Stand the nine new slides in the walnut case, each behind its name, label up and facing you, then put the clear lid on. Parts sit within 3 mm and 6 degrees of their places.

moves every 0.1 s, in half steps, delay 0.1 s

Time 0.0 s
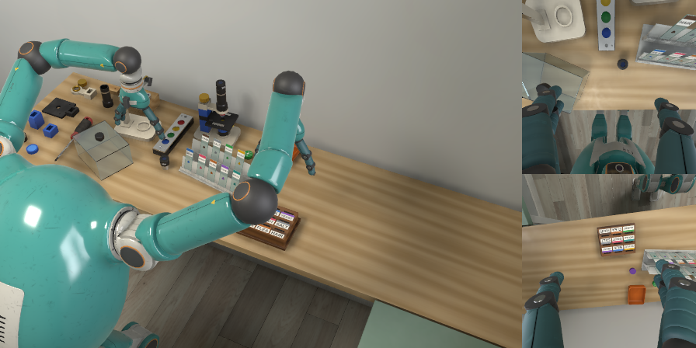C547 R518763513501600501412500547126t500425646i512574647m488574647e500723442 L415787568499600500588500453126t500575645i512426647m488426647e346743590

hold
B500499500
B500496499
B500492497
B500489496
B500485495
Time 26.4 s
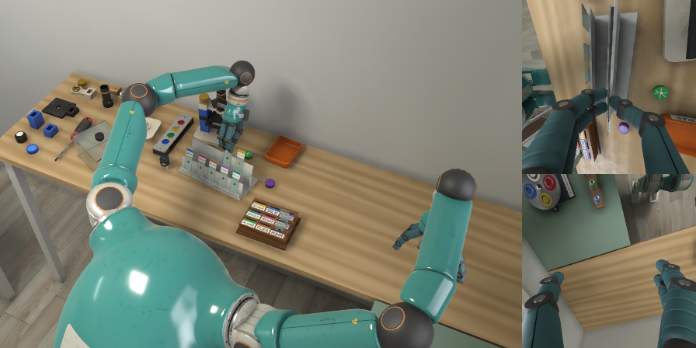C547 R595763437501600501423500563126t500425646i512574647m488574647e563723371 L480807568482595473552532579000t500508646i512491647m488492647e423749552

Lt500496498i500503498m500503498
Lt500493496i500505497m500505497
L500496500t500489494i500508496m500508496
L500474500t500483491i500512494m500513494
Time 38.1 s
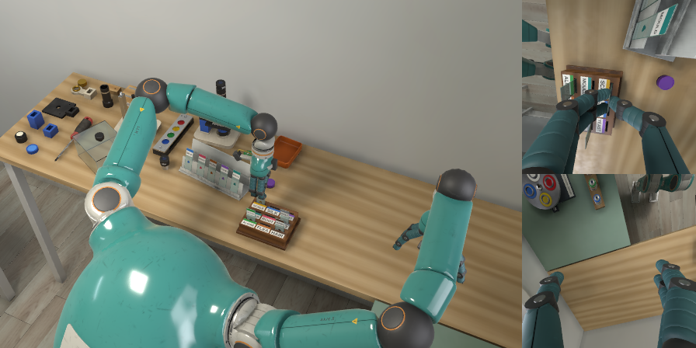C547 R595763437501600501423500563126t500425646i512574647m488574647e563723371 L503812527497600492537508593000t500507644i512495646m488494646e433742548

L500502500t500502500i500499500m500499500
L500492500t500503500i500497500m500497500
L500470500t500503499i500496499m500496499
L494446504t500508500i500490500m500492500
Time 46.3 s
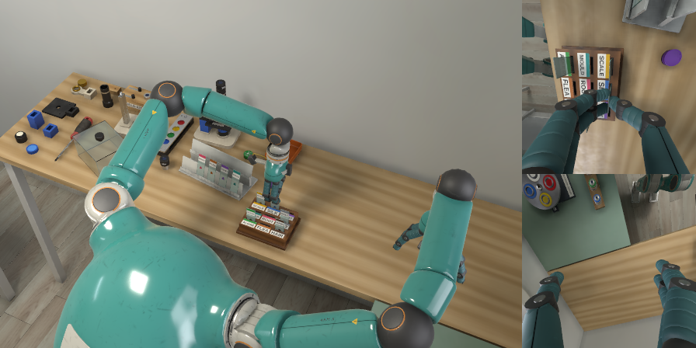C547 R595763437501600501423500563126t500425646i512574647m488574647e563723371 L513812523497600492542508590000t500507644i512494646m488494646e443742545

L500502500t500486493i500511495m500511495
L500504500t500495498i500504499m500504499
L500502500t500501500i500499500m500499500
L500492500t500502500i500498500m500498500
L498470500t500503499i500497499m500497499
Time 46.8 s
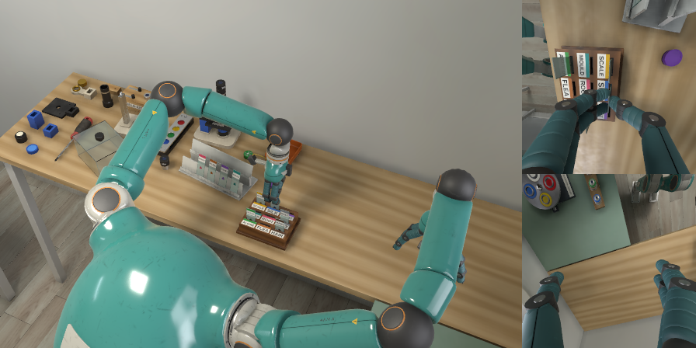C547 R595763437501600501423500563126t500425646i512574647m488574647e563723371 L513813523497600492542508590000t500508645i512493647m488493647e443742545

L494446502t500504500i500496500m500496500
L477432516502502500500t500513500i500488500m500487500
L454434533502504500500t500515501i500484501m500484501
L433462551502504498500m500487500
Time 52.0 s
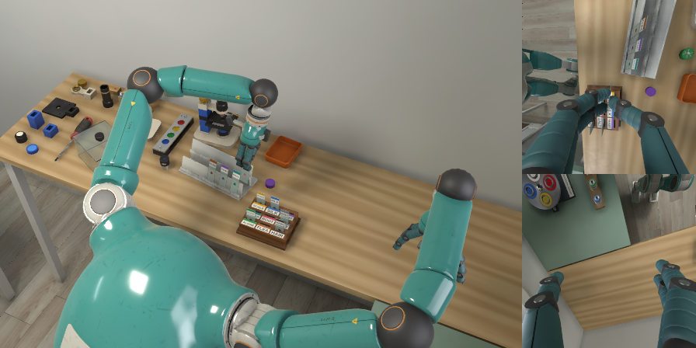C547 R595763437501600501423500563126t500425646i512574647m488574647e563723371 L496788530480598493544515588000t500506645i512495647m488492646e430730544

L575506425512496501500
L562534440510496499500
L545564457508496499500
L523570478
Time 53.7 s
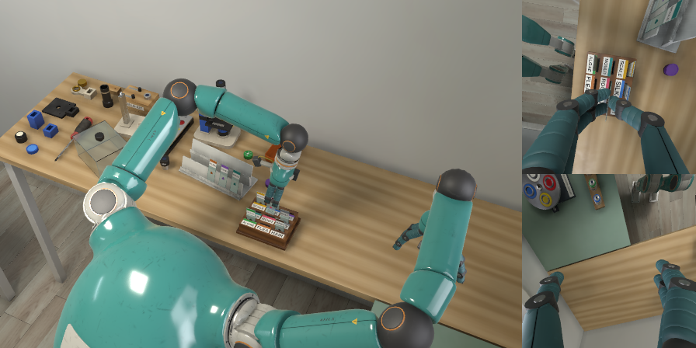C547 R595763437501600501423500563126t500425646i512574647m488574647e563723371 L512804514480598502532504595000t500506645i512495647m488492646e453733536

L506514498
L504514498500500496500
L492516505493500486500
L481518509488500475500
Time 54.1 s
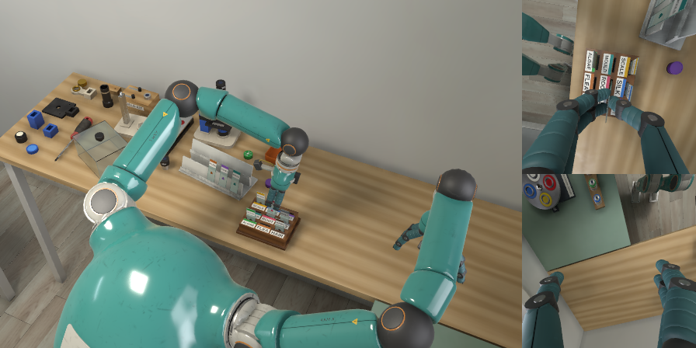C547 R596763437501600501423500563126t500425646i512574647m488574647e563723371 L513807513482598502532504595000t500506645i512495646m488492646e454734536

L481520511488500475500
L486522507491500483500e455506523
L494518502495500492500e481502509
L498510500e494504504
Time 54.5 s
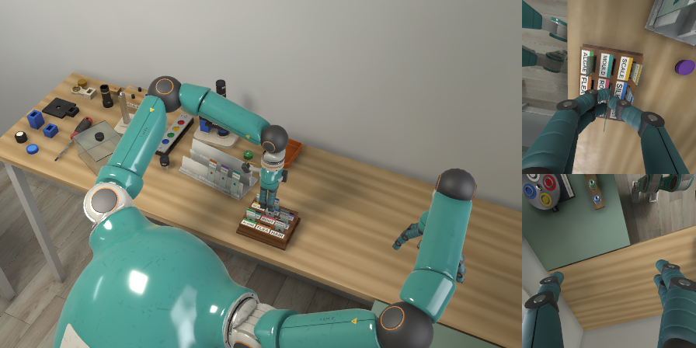C547 R595763437501600501423500563126t500425646i512574647m488574647e563723371 L509811515497600494532506594000t500506645i512495646m488492646e443737543

L500504500
hold
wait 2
L500502500t500490495i500509496m500507497
L500504500t500499500i500501500m500501500
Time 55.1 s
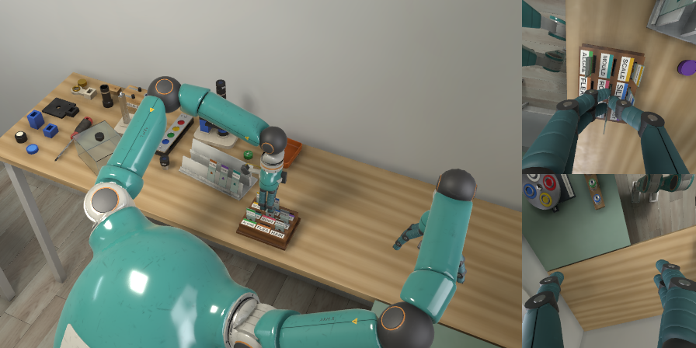C547 R595763437501600501423500563126t500425646i512574647m488574647e563723371 L509812515497600494532506594000t500506645i512495646m488492646e442737544

L500502500t500502500i500499500m500499500
L500492500t500503500i500497500m500497500
L498468500t500503499i500497499m500496499
L494444506t500508500i500490500m500492500
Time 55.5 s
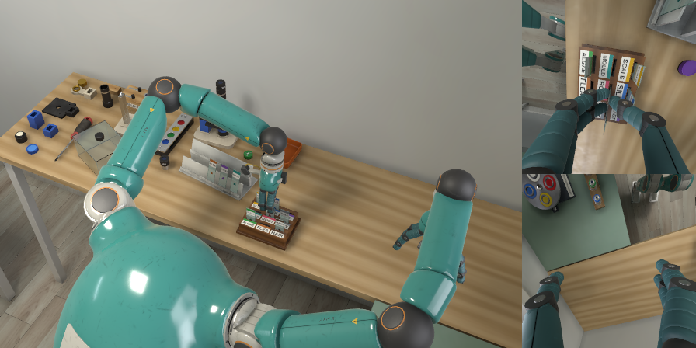C547 R595763437501600501423500563126t500425646i512574647m488574647e563723371 L509812515497600494532507594000t500509645i512493647m488491646e442737544

L478434524500504498500t500516501i500483500m500484501
L457438543502508498500t500515501m500487501
L436466561502510500500t500510500
L427492571504512500500m500497500e415502518
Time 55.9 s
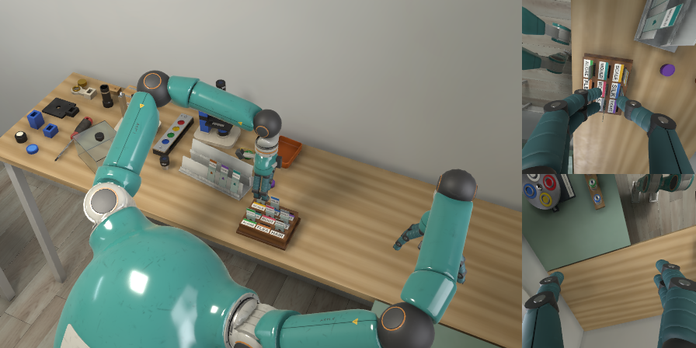C547 R596763437501600501423500563126t500425646i512574647m488574647e563723371 L505800520499600495535505594026t500522646i512479647m488478647e434732545

L425508577504512500500e411508516
L423510577504512500500t500501500e411512512
L423510577504512500500e412516508
L423510577502514500500e414520504
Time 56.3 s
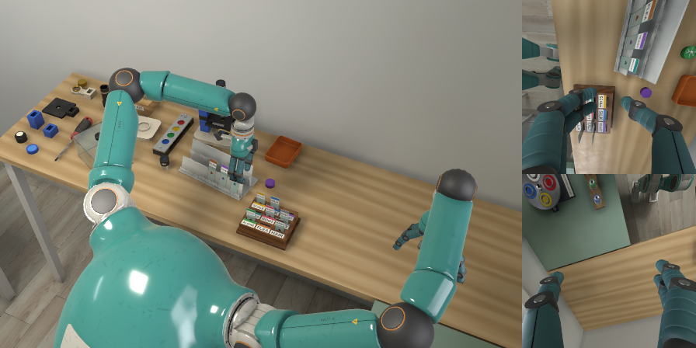C547 R595763437501600501423500563126t500425646i512574647m488574647e563723371 L489799535499600497543503590033t500526645i512475647m488475647e415734548

L423508577502514500500e420516498
L427508575504512500500
L440508560504510500500
L459506541502506500500
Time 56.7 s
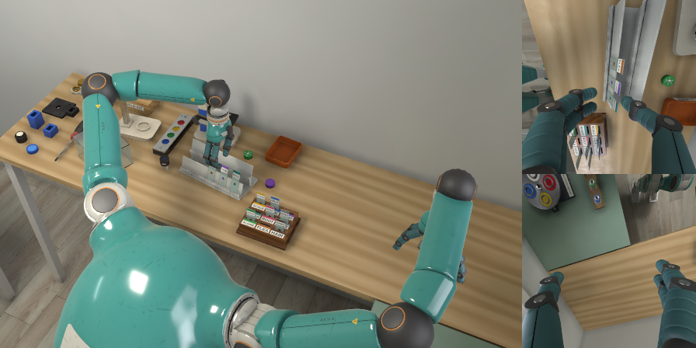C547 R595763437501600501423500563126t500425646i512574647m488574647e563723371 L472801552500600499552501586034t500526645i512475647m488475647e398738548

L478502524502504500500
L491500511
hold
hold
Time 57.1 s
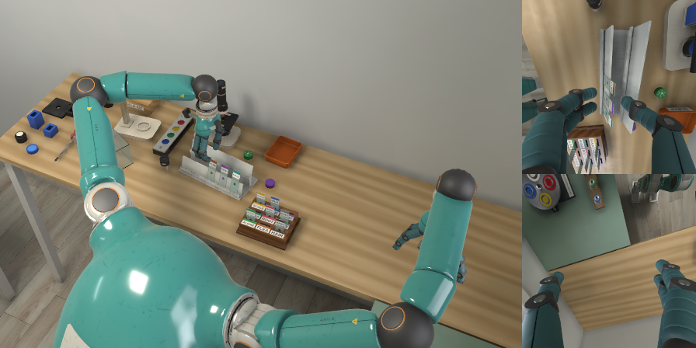C547 R595763437501600501423500563126t500425646i512574647m488574647e563723371 L466802558500600500555500584034t500526645i512475647m488475647e392739547

L500500500
hold
L500502502498500500500t500496500i500505500m500504500
L504510506490500505500t500495500m500505500
L509518511483498511500t500495500i500505500m500505500
L511528513477500518500t500495500i500505500m500505500
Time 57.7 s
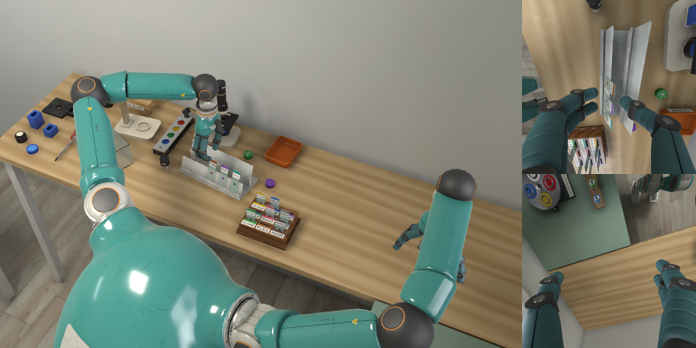C547 R595763437501600501423500563126t500425646i512574647m488574647e563723371 L466803558499600497555503584028t500523645i512478647m488478647e393740547

L509534513473500518500t500495500i500505500m500505500
L505536508475500518500t500495500i500505500m500505500
L502536504479500515500t500495500i500506500m500505500
L500530498487500509500t500495500i500506500m500505500
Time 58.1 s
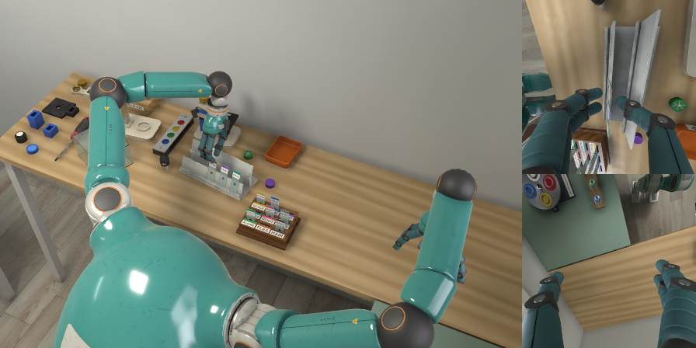C547 R596763437501600501423500563126t500425646i512574647m488574647e563723371 L468809560486597479552525581017t500517645i512484647m488483647e405743551

L498522496t500495500i500506500m500505500
L498512498t500495500i500506500m500505500
Lt500495500i500506500m500505500
L500500500t500495500i500506500m500506500
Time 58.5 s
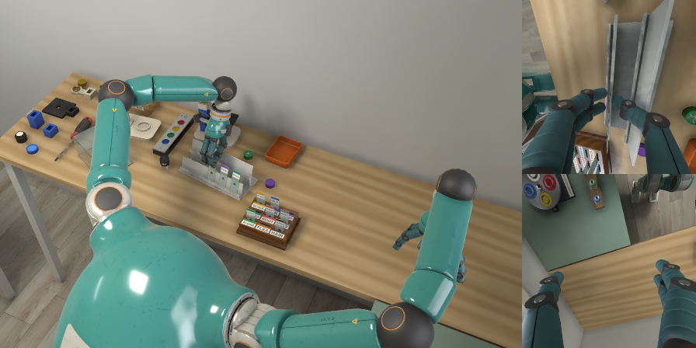C547 R595763437501600501423500563126t500425646i512574647m488574647e563723371 L467814560483595473551532580005t500512645i512490647m488489647e408746552

Lt500495500m500506500
Lt500498499i500502499m500502499
Lt500495497i500504497m500503497
L500496500t500491495i500507496m500506496
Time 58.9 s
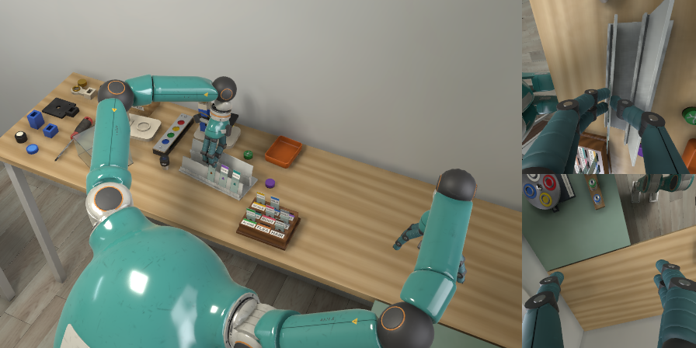C547 R595763437501600501423500563126t500425646i512574647m488574647e563723371 L467814560483595473551532580000t500509646i512494648m488493647e408746552

L500474500t500485492i500512494m500511495
L500448500t500481489i500515492m500514493e497474492
L500422498m500514493
L504406494i500516492m500514493
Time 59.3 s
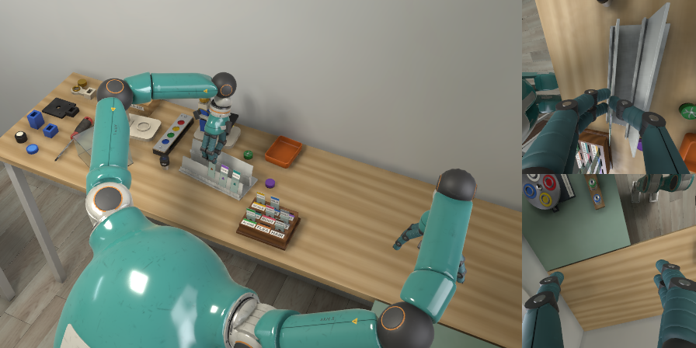C547 R595763437501600501423500563126t500425646i512574647m488574647e563723371 L467809560483595473551532580000t500507644i512495646m488493646e407743551

L516410477502498500500
L533426456506498502500
L550456434510496503500
L561482422514496503500
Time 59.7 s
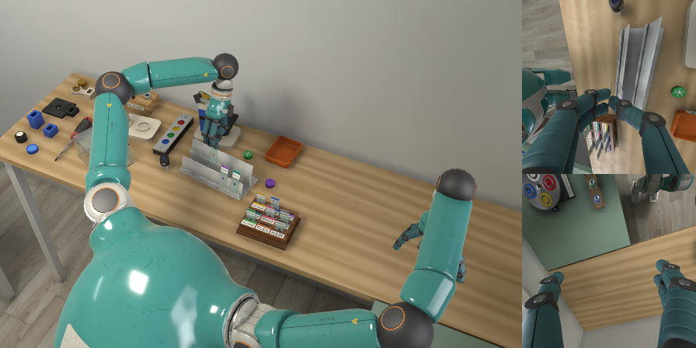C547 R595763437501600501423500563126t500425646i512574647m488574647e563723371 L471790555483595475550530581000t500507644i512495646m488493646e409737549

L564496417514496501500e551472488
L564498415512494501500
L562498416512494501500
L562498416512496503500
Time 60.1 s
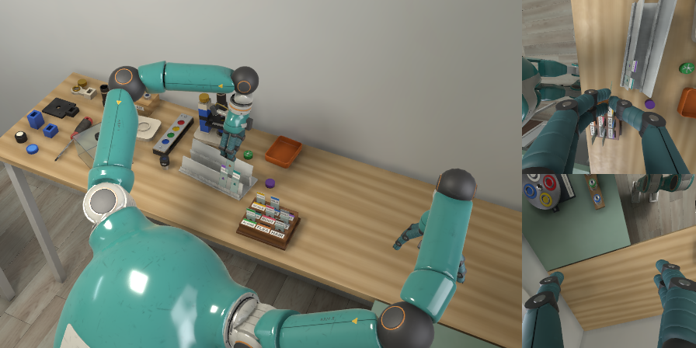C547 R595763437501600501423500563126t500425646i512574647m488574647e563723371 L484788538482597485547522586000t500507644i512495646m488493646e420731546

L564496417514496501500
L564498415514494501500e578474465
L562500416514494501500e581474456
L561510420512494501500e581482454
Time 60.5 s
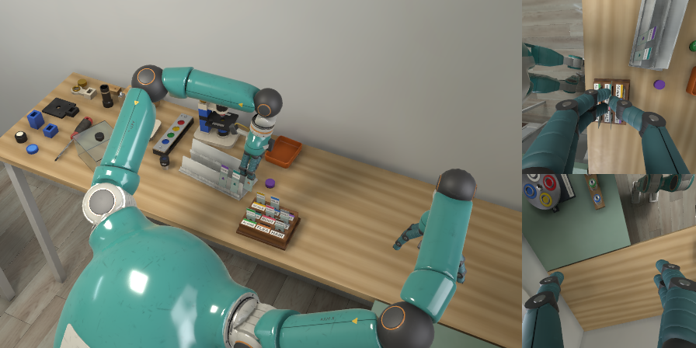C547 R595763437501600501423500563126t500425646i512574647m488574647e563723371 L498787521481598495544513589000t500507644i512495646m488493646e436726541

L548538437508496501500
L533564458506498500500
L515568481
L506552496
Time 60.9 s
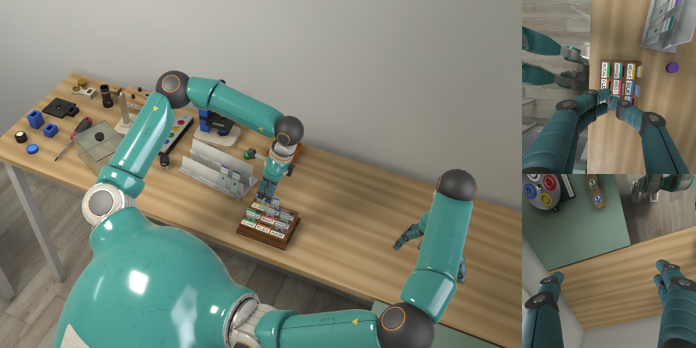C547 R596763437501600501423500563126t500425646i512574647m488574647e563723371 L508795507479598502541507591000t500507644i512495646m488493646e451726534

L500532500
L500514500
L500504500
hold
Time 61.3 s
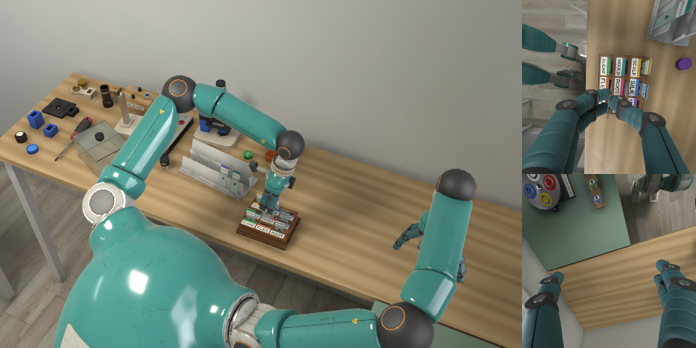C547 R595763437501600501423500563126t500425646i512574647m488574647e563723371 L509803506480598502541507591000t500507644i512495646m488493646e453729534

hold
hold
L498504498500494500500
L496510496502488500500
L498512498
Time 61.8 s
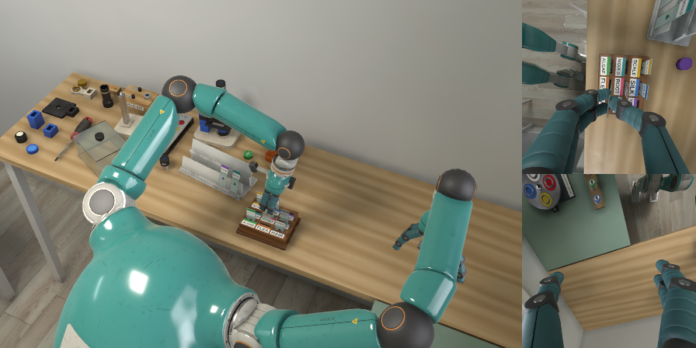C547 R595763437501600501423500563126t500425646i512574647m488574647e563723371 L509803506480598501539507592000t500507644i512495646m488493646e453729534

L502512498
L504512498
L504514498498500498500
L494516504493498486500
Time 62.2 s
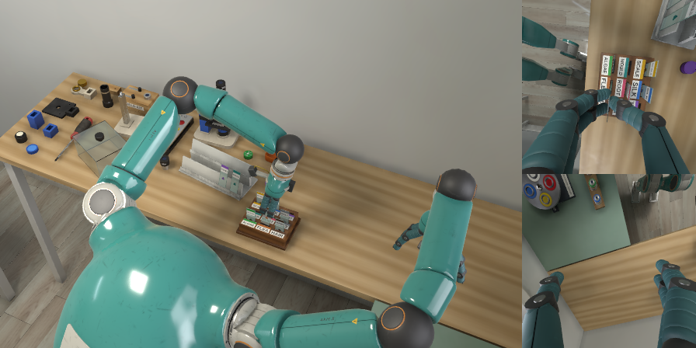C547 R595763437501600501423500563126t500425646i512574647m488574647e563723371 L509806506480598502536506593000t500507644i512495646m488493646e454730534

L483518509488500475500
L479520509488500475500
L484522507493500482500
L494518502495500492500
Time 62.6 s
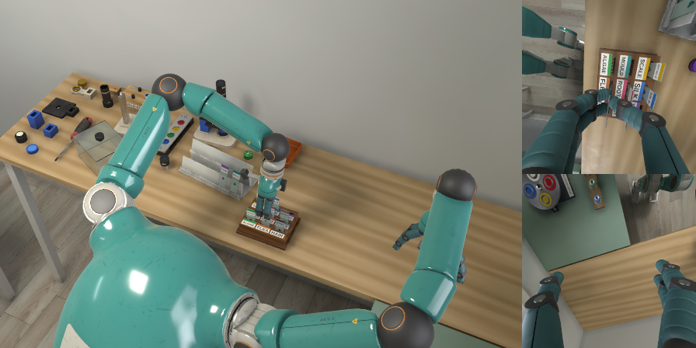C547 R595763437501600501423500563126t500425646i512574647m488574647e563723371 L506810507494600495536507593000t500507644i512495646m488493646e445732541

L500512500
L500504500500500500500
hold
hold
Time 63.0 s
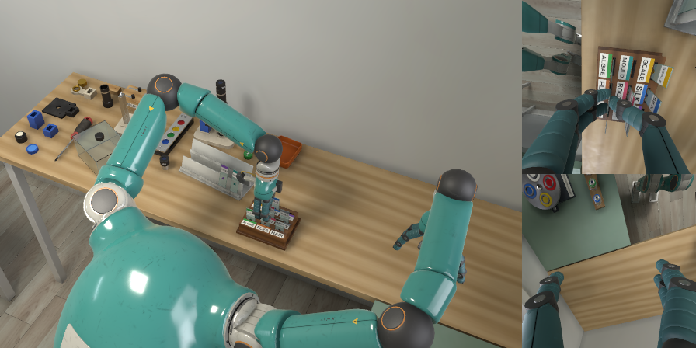C547 R596763437501600501423500563126t500425646i512574647m488574647e563723371 L506812507497600493537507593000t500507644i512495646m488493646e442734542

hold
L500502500t500486493i500512494m500511495
L500504500t500495498i500504499m500504499
L500502500t500501500i500499500m500499500
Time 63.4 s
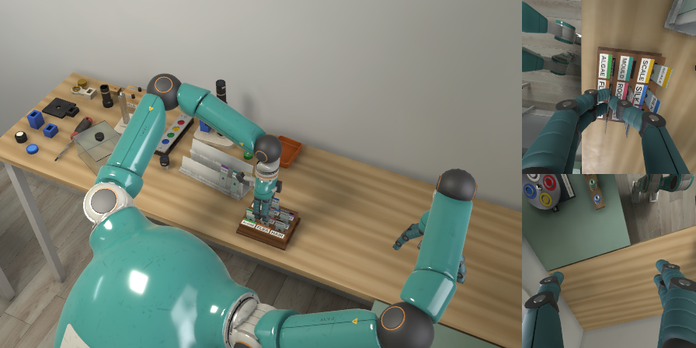C547 R595763437501600501423500563126t500425646i512574647m488574647e563723371 L506812507497600493537507593000t500507644i512495646m488493646e442734542

L500494500t500502500i500498500m500498500
L500472500t500503499i500497499m500497499
L498450504t500504500i500496500m500496500
L485436521502502498500t500513500i500486500m500488500e466468496
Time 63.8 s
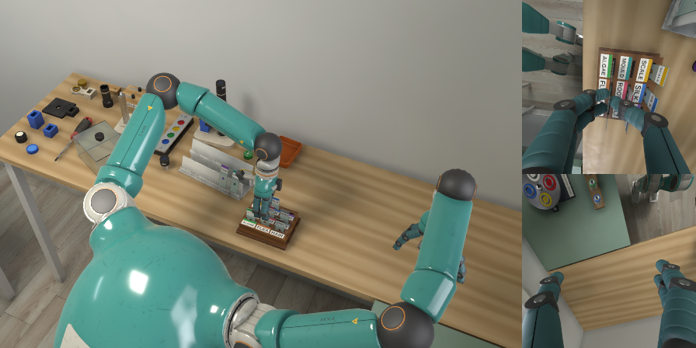C547 R595763437501600501423500563126t500425646i512574647m488574647e563723371 L506809507497600493537507593001t500510644i512492646m488491646e442733542

L473436540502504498500t500515501i500484501m500485501
L458460563502508500500
L449488578502510500500i500492500
L444506584504510500500t500503500
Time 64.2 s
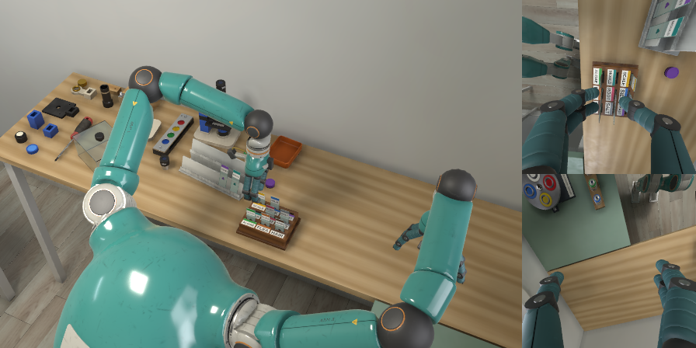C547 R595763437501600501423500563126t500425646i512574647m488574647e563723371 L499798517498600495541506591030t500524645i512477647m488477647e432729543

L444508584504510498500
L446510582504510498500m500499500e429516513
L446510582504510500500e432510507
L446510582504510500500
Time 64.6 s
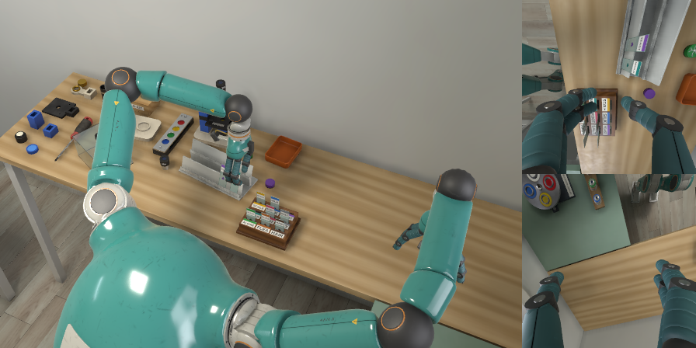C547 R595763437501600501423500563126t500425646i512574647m488574647e563723371 L487800535499600497547503588034t500526645i512475646m488475647e416733547

L447510578504510500500
L458506563504508498500
L471504542504506500500
L486502525
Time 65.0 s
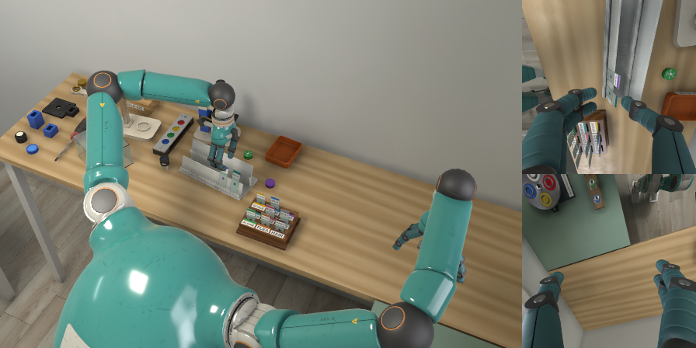C547 R595763437501600501423500563126t500425646i512574647m488574647e563723371 L477802550500600499553501585034t500526645i512475646m488475647e403736548

L495502512
L498500504500500500500
hold
hold
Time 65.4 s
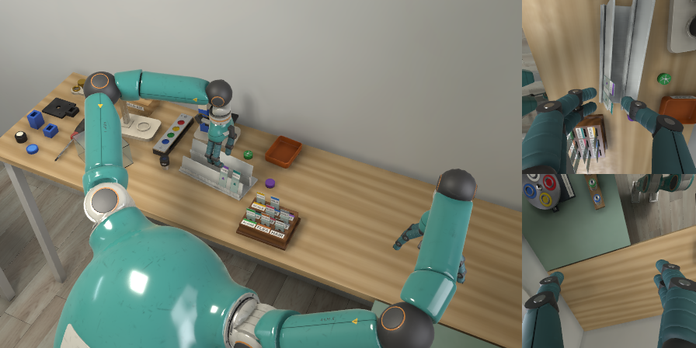C547 R595763437501600501423500563126t500425646i512574647m488574647e563723371 L475802552500600500554500584034t500526645i512475646m488475647e401737548

hold
L504508506490500505500t500496500i500505500m500505500
L507518512481500511500
L509528513475502516500t500496500m500505500
L509534511473502518500t500496500i500505500m500505500
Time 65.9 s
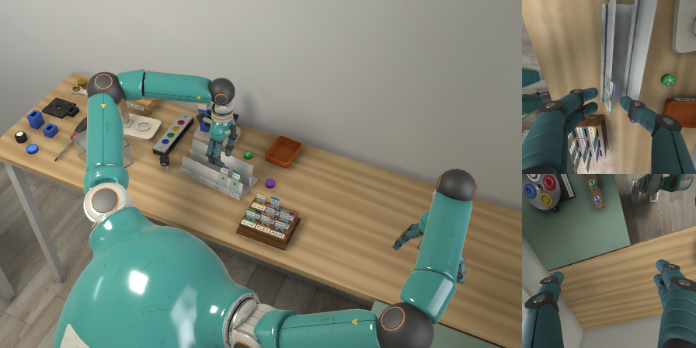C547 R595763437501600501423500563126t500425646i512574647m488574647e563723371 L476804553496600493554508584028t500523645i512478646m488478647e404738549

L505536508475500516500t500496500i500505500m500505500
L500534502479500513500t500496500i500505500m500505500
L498530498487500509500t500496500i500505500m500505500
L498522496t500496500i500505500m500505500
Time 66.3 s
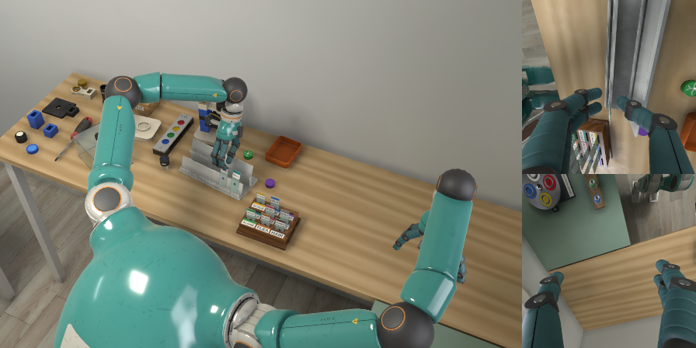C547 R595763437501600501423500563126t500425646i512574647m488574647e563723371 L477811554485596475552529580019t500519645i512483646m488483647e414743551

L498512498t500496500i500505500m500505500
Lt500496500i500505500m500505500
Lt500496500i500505500m500505500
Lt500496500i500505500m500505500
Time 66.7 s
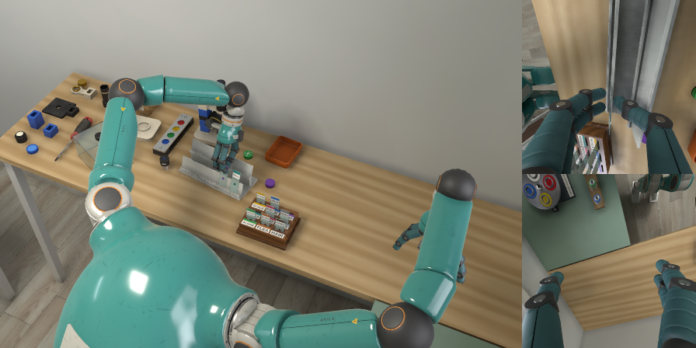C547 R595763437501600501423500563126t500425646i512574647m488574647e563723371 L476814554483595473552532580008t500514645i512488647m488489647e415745552

Lt500496500i500505500m500505500
Lt500496500i500505500m500505500
Lt500496500m500503500
Lt500498499i500502499m500502499
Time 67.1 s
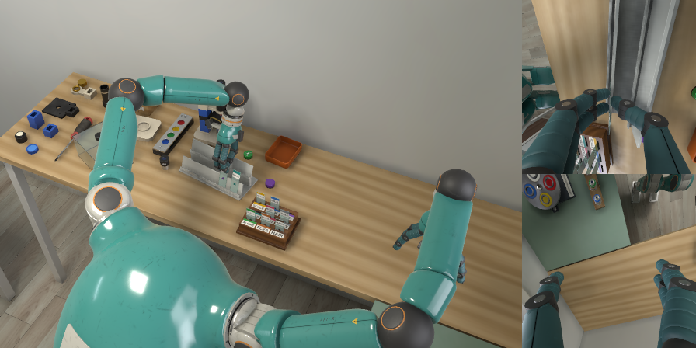C547 R595763437501600501423500563126t500425646i512574647m488574647e563723371 L476814554483595473552532580000t500510646i512494647m488494647e415745552

Lt500491495i500507496m500507496
L500496500t500484491i500512493m500513493e502492498
L500472500t500481489i500515492m500516492e500480494
L502444500
L502418498
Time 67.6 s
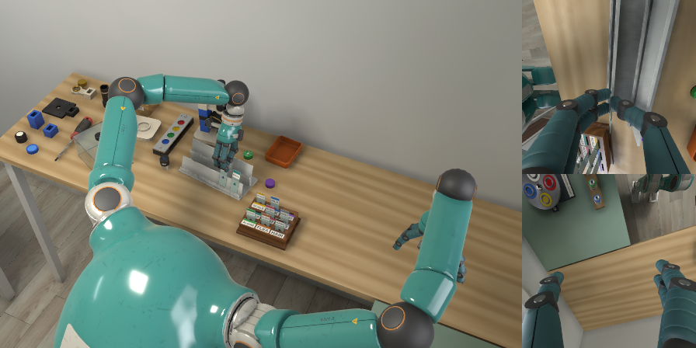C547 R595763437501600501423500563126t500425646i512574647m488574647e563723371 L476812554483595473552532580000t500508644i512495646m488495646e415743551

L508404493
L528410476504498502500
L553432458510496501500
L574460443514496503500
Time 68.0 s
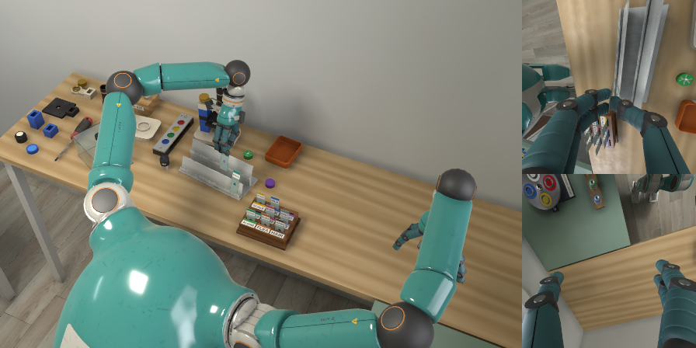C547 R595763437501600501423500563126t500425646i512574647m488574647e563723371 L479793552483595474551531580000t500508644i512495646m488496646e416736549

L584484436516494503500e577472477
L588496434516494503500e584476472
L588498434516494503500e588482468
L588498434514494501500e590484462
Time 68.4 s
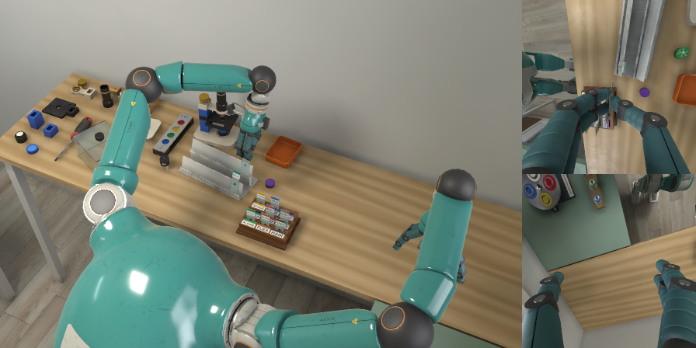C547 R595763437501600501423500563126t500425646i512574647m488574647e563723371 L496788539482597485547522585000t500508644i512495646m488496646e432730544

L588500432514494501500
L588500432516494501500
L586506436516494501500
L569534447514494501500
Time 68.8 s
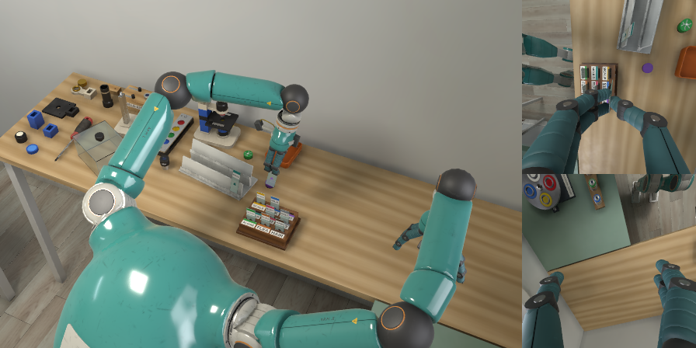C547 R595763437501600501423500563126t500425646i512574647m488574647e563723371 L515788525480598495543513589000t500508644i512495646m488496646e452727534

L550564463508496501500
L525570482504498500500
L508554495
L500532500
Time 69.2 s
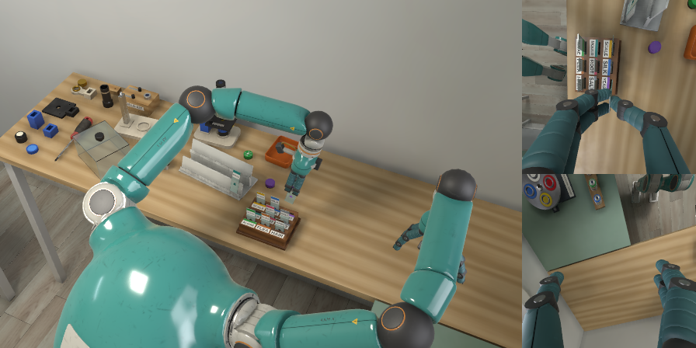C547 R596763437501600501423500563126t500425646i512574647m488574647e563723371 L526798517479598502540507591000t500508644i512495646m488496646e465732527

L500516500
L500506500
hold
hold
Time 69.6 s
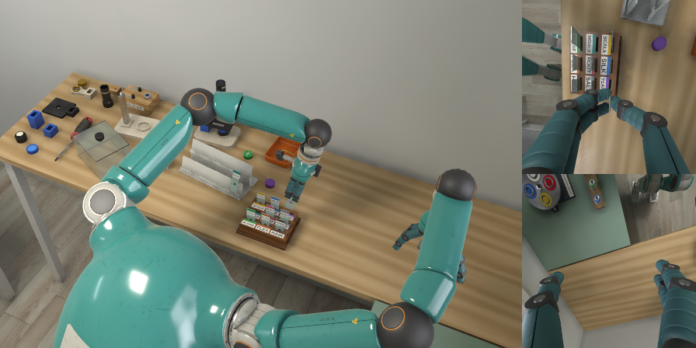C547 R595763437501600501423500563126t500425646i512574647m488574647e563723371 L526803517480598502540507591000t500508644i512495646m488496646e465734528

hold
L498504496498502500500
L498508494
L500510496
L502512498
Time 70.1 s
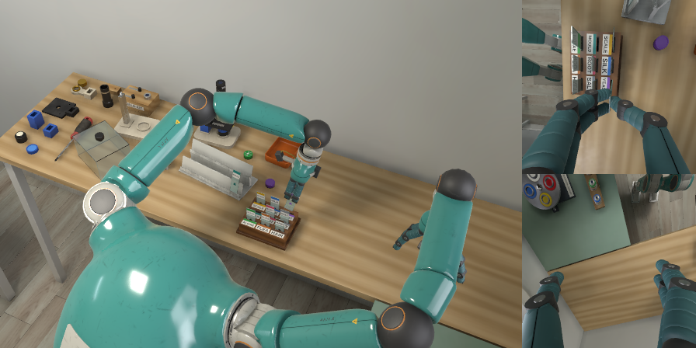C547 R595763437501600501423500563126t500425646i512574647m488574647e563723371 L526804517480598501541507591000t500508644i512495646m488496646e465735529

L504514498
L504514498498500498500
L494514504493500486500
L483518509488500477500
